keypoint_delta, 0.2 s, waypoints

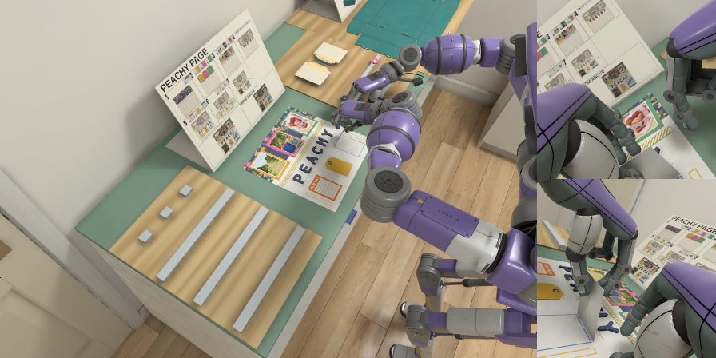R 275 888 874, -33 89 -31, -88 -41 -24, 10, tips 15 29 124, 16 64 125, 6 43 75, -10 40 66. L 228 875 801, -21 97 12, 83 24 -50, 13, tips 15 -33 125, 24 -60 125, 6 -61 125, -10 -40 66. Base. Camera 947, 0 82 57, 100 0 0

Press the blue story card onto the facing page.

R500500499504502503496498500t500499500i500499500m500500500r499500500 L511499494494501506486495507t500501500i500500500m500500500r500500500 B500500500
